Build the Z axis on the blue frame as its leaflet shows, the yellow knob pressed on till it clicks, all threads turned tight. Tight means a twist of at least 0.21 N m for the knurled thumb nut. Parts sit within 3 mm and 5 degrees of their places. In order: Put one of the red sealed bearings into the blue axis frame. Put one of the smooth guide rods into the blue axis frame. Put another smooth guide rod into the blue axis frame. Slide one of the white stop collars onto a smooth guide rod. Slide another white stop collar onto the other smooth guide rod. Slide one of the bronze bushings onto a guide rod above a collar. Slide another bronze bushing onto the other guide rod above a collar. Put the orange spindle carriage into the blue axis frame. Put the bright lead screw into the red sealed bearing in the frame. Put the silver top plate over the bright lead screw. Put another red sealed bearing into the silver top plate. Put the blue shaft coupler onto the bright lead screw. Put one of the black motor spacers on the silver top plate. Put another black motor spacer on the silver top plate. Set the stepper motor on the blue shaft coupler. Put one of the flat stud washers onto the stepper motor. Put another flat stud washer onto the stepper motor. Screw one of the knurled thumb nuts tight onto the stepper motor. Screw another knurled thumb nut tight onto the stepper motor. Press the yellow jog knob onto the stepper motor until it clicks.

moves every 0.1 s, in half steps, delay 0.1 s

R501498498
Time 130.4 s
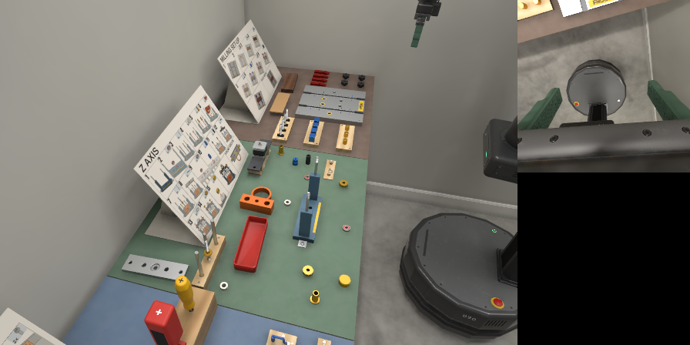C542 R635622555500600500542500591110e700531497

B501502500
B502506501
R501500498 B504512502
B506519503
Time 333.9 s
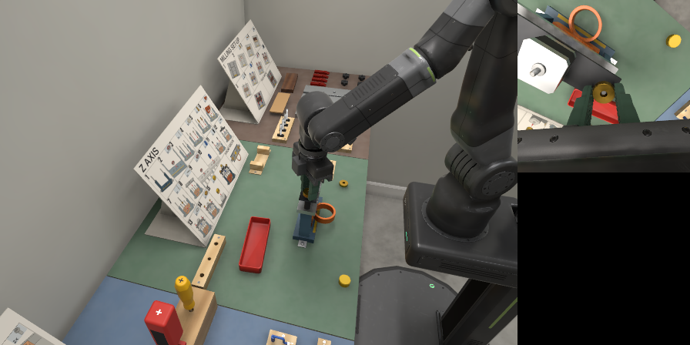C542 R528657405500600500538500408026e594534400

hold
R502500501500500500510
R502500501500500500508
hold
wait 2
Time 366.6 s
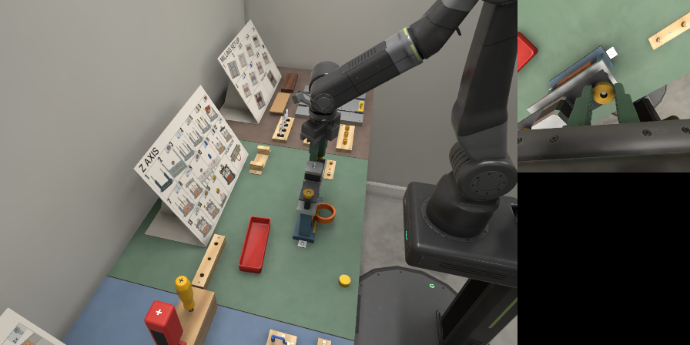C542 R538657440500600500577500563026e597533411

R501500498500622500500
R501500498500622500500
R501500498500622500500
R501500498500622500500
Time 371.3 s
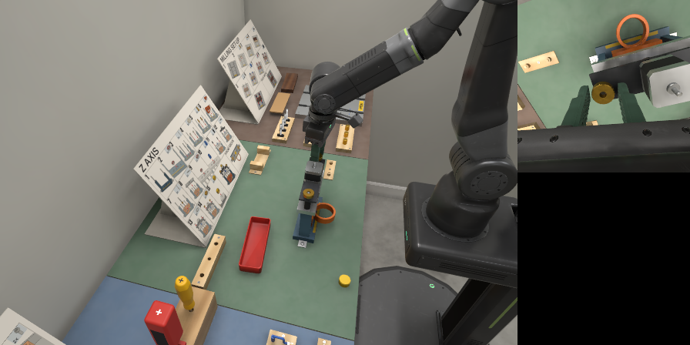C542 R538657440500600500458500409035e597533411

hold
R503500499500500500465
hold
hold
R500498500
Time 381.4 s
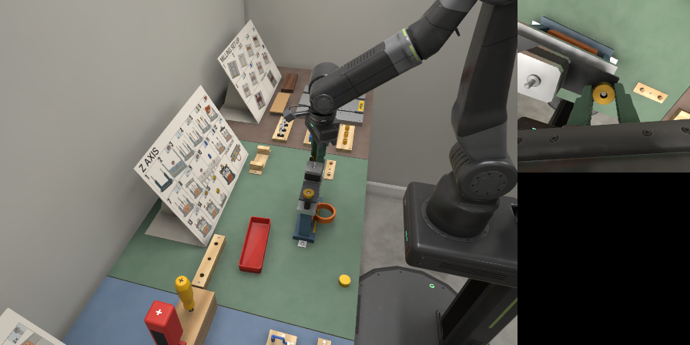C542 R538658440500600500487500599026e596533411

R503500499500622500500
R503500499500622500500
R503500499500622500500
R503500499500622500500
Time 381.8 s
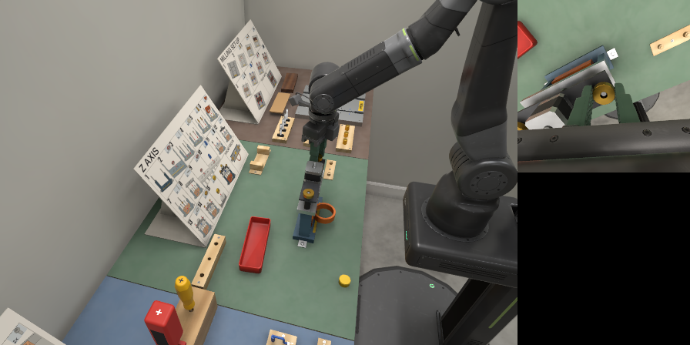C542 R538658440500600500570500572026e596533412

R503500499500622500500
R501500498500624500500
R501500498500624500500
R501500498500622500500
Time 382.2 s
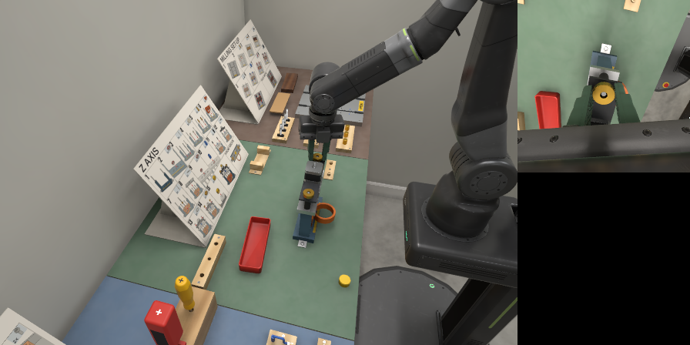C542 R538658440500600500599500490026e596533412

R501500498500622500500
R501500498500622500500
R501500498500622500500
R501500498500614500500
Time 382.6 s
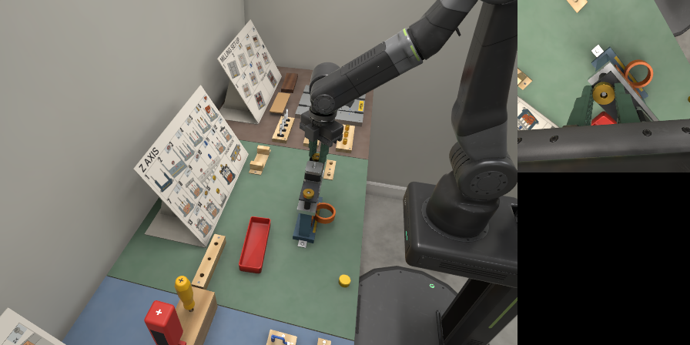C542 R538658440500600500554500416026e596533411

R501500498500572500500
R500500500500528500500
hold
hold
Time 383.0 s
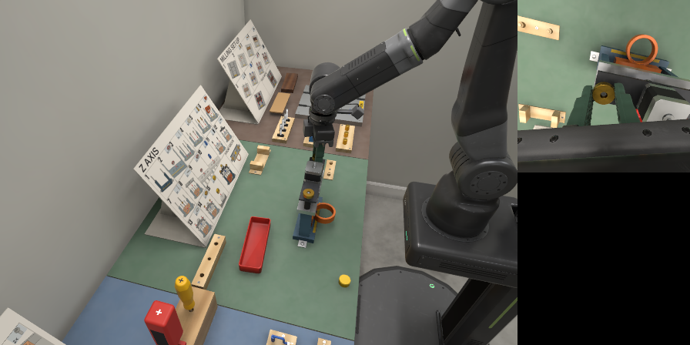C542 R538658440500600500502500400026e596533411

R500500500500500500510
R500500500500500500508
hold
hold
hold
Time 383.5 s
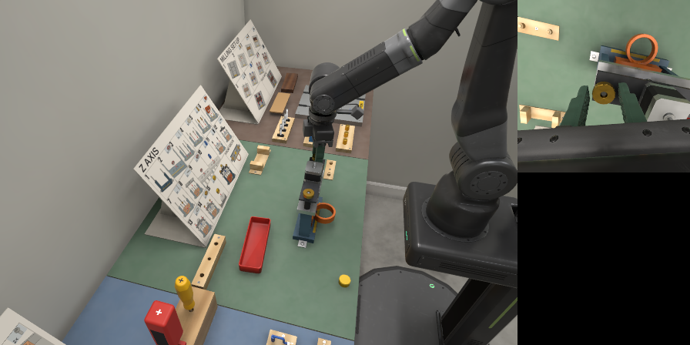C542 R538658440500600500502500400034e596533411

hold
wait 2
R503500499500450500500
R503500499500400500500
R501498498500378500500
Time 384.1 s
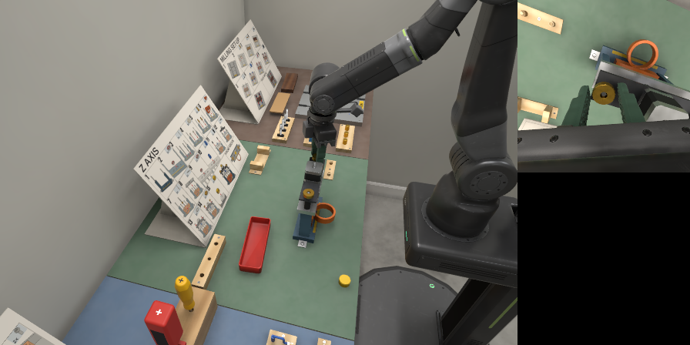C542 R538658440500600500526500403034e596533412

R500498500500378500500
R500498500500378500500
R502500501500378500500
R503500499500378500500
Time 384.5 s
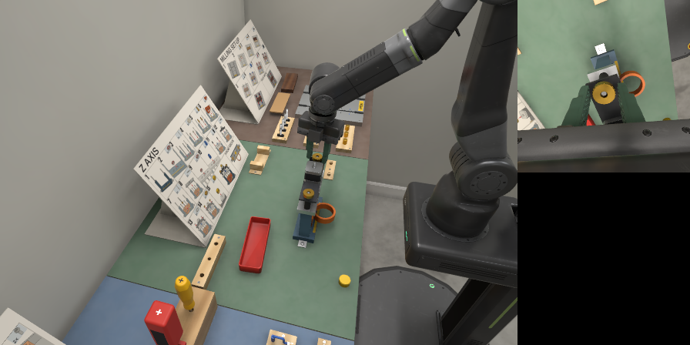C542 R538658440500600500592500460034e596533411

R503500499500378500500
R500498500500378500500
R500498500500378500500
R502500501500378500500
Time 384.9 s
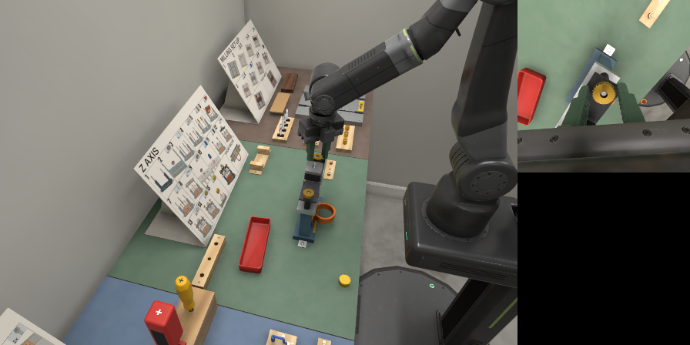C542 R538658440500600500588500547034e596533411

R503500499500378500500
R503500499500378500500
R500498500500378500500
R500498500500378500500
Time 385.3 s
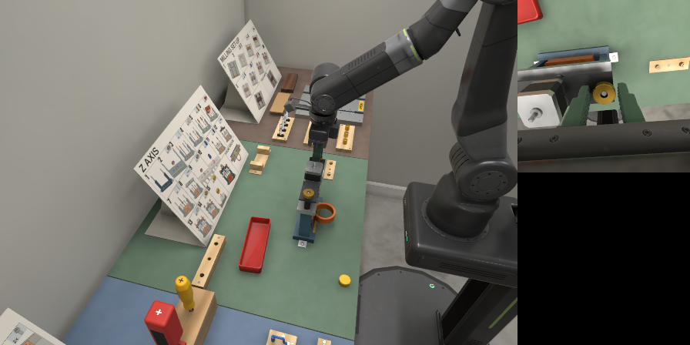C542 R538658440500600500518500598034e596533411

R502500501500378500500
R503500499502376501500
R503500499502376501500
R501498498500378500500
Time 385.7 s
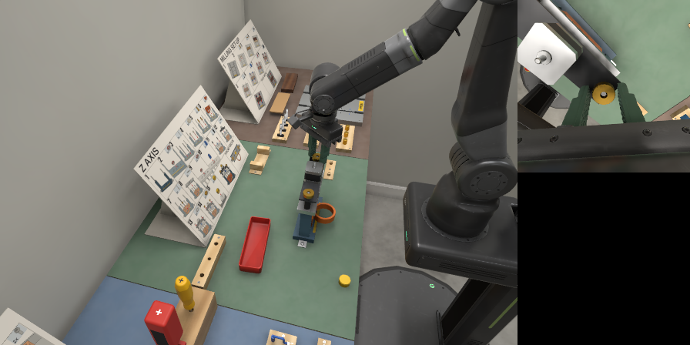C542 R538658440500600500434500575034e596533412

R500498500500378500500
R502500501500378500500
R502500501502378501500
R502500501500378500500
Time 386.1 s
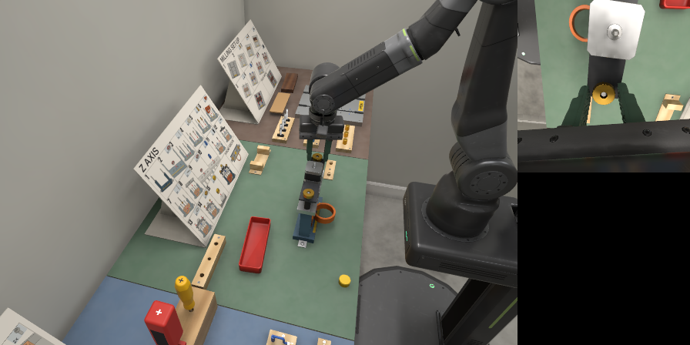C542 R538658440500600500400500495034e596533412

R500498500500378500500
R500498500500378500500
R503498499500386500500
R503500499500428500500
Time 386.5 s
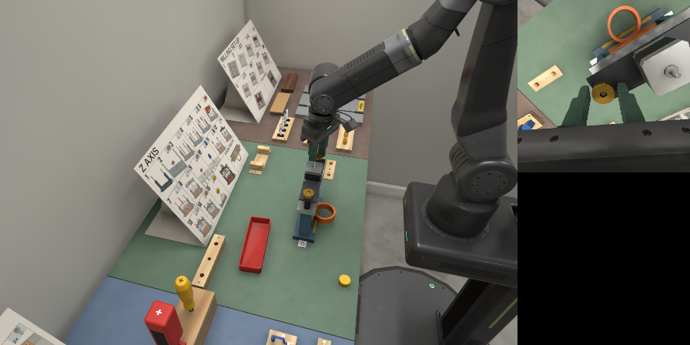C542 R538658440500600500441500419034e596533412

hold
R500500500500496500500
hold
hold
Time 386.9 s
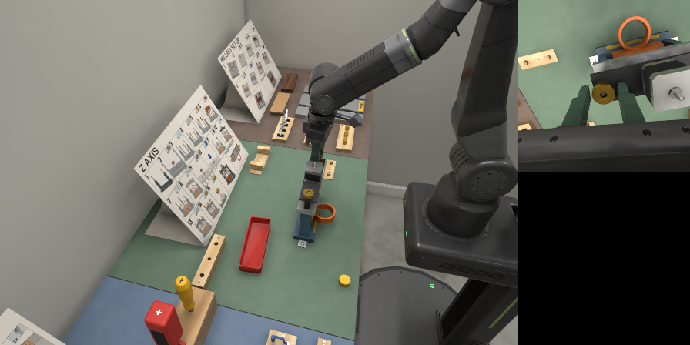C542 R538658440500600500460500409034e596533412

R503498499500500500465
hold
hold
hold
hold
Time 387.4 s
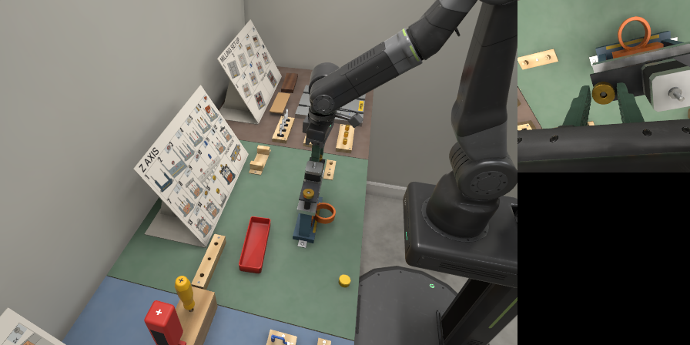C542 R538658440500600500460500408027e596533411

hold
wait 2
R500500500499550502500
R500500500499600502500
R500500500500622500500
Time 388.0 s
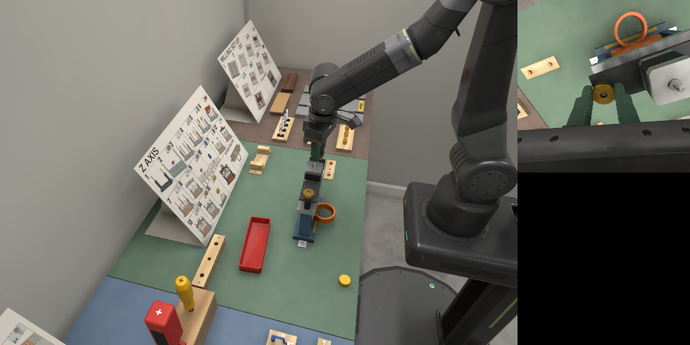C542 R538658440500600500439500421027e596533412

R500500500500622500500
R500500500500622500500
R500500500500622500500
R500500500500622500500
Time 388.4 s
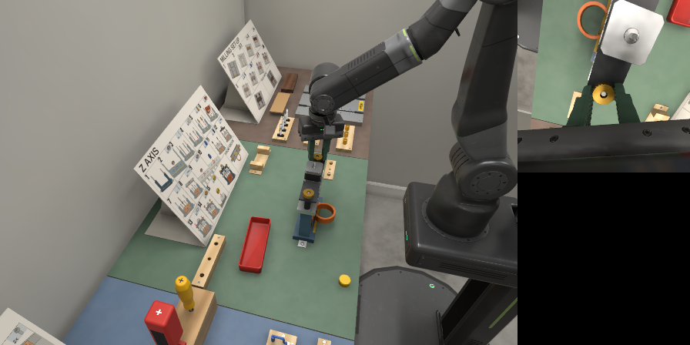C542 R538658440500600500400500498027e596533412

R502500501500622500500
R502500501500622500500
R502500501500622500500
R503500499500622500500
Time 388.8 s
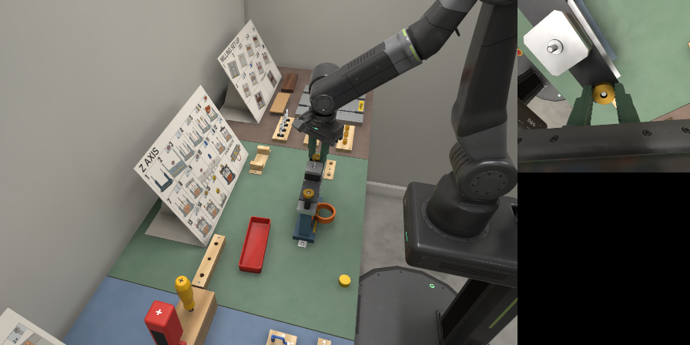C542 R538658440500600500436500577027e596533412

R503500499500622500500
R503500499500624500500
R503500499500624500500
R503500499500622500500
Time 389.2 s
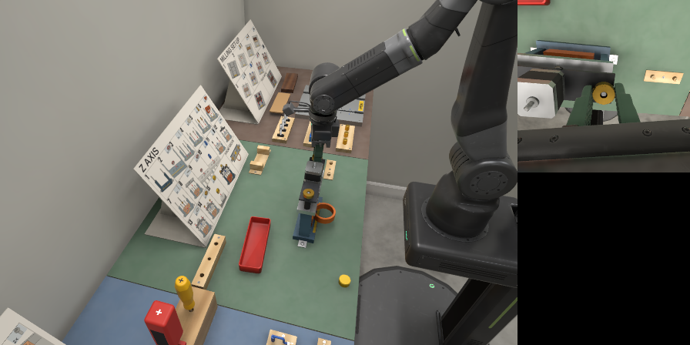C542 R538658440500600500521500598027e596533412

R503500499500622500500
R503500499500622500500
R501500498500622500500
R501500498500622500500
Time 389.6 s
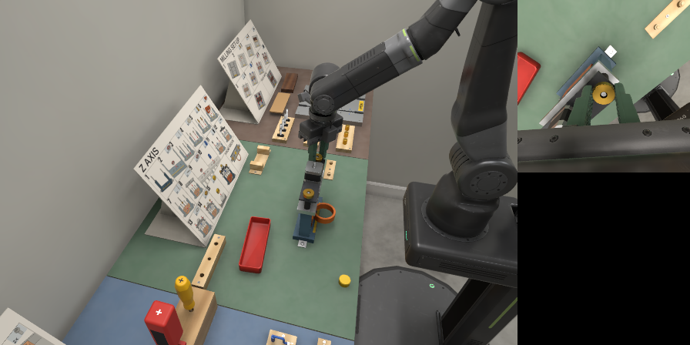C542 R538658440500600500589500545027e596533412

R501500498500622500500
R501500498500622500500
R501500498500622500500
R501500498500622500500
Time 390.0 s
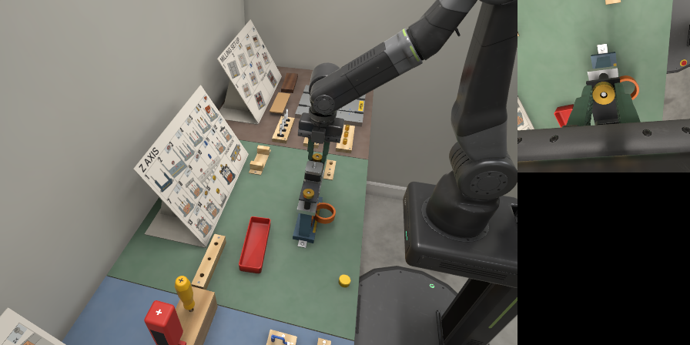C542 R538658440500600500591500458027e596533412

R501500498500624500500
R501500498500624500500
R501500498500614500500
R501500498500572500500
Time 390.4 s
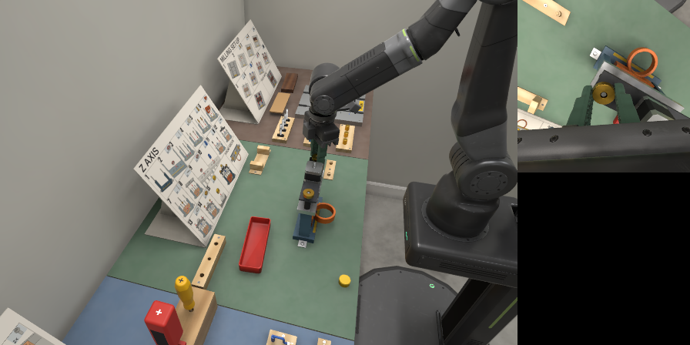C542 R538658440500600500524500403027e596533412

hold
R500500500500504500500
hold
R501500498500500500510
R501500498500500500508
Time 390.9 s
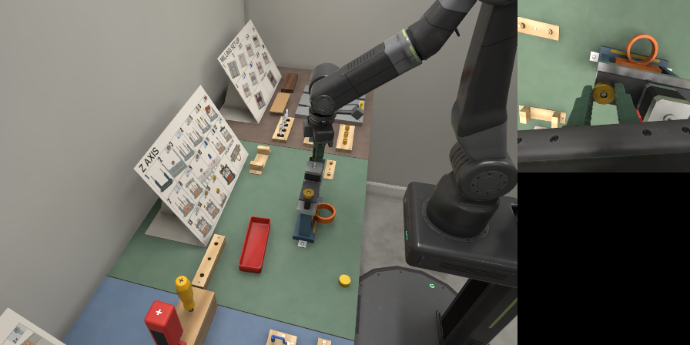C542 R538658440500600500502500400027e596533412

hold
hold
hold
hold
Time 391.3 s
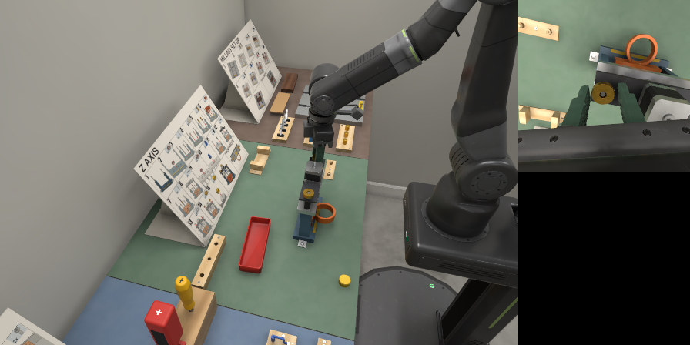C542 R538658440500600500502500400035e596533411

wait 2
R502500501500450500500
R502500501500400500500
R502498501500380500500
R500498500500378500500
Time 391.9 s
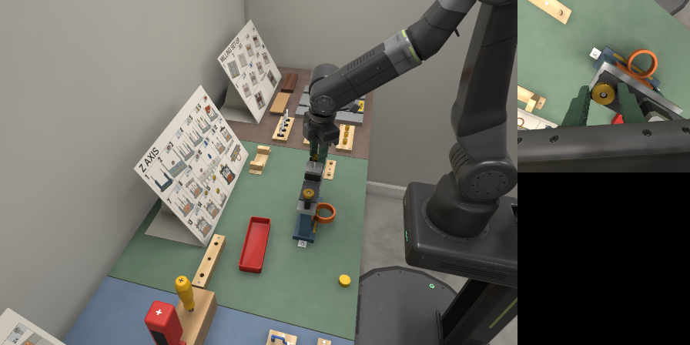C542 R538659440500600500547500412035e596533412

R500500500500378500500
R501500498500378500500
R503498499500378500500
R502498501500378500500
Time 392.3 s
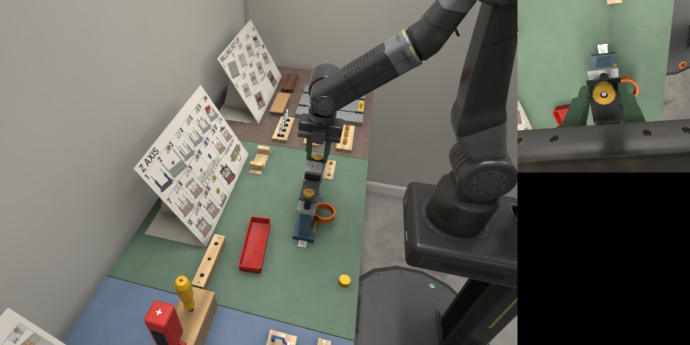C542 R538658440500600500598500481035e596533411

R502500501500378500500
R500500500500378500500
R501500498500378500500
R503498499500378500500
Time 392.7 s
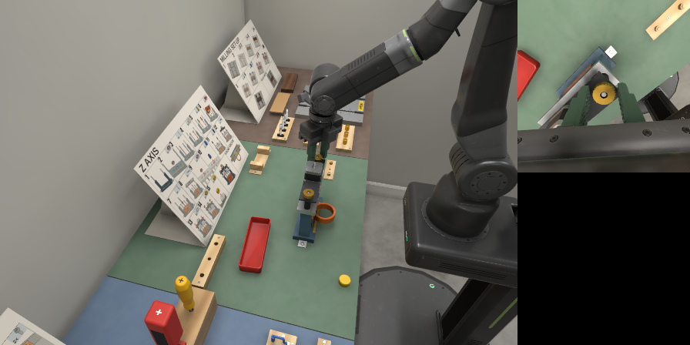C542 R538658440500600500576500565035e596533411

R502498501501378498500
R502498501501378498500
R500500500500376500500
R501500498500386500500
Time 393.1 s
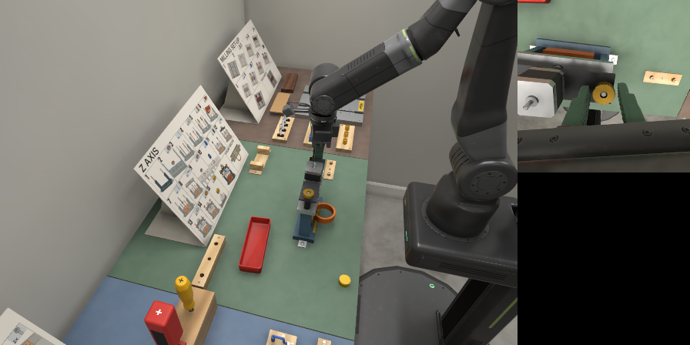C542 R538658440500600500496500600035e596533412

R503500499500428500500
R503500499500472500500
hold
hold
